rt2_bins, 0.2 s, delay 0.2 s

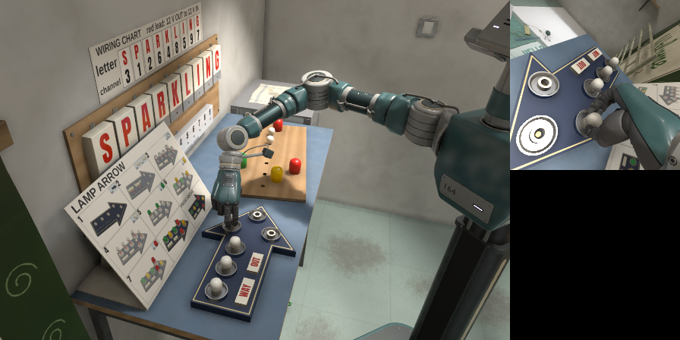R 534 -333 59, 1 0 -100, 50 87 0, 17, tips 15 31 124, 24 62 125, 7 66 126, -10 40 61, -21 39 55. Base. Camera 840 417 758, -37 -75 -55, -90 43 3

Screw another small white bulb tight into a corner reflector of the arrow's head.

0 128 128 128 128 127 79 248 128 128 128 128 128 128 128 128 128 128 128 127 128 128 127 128 128 128
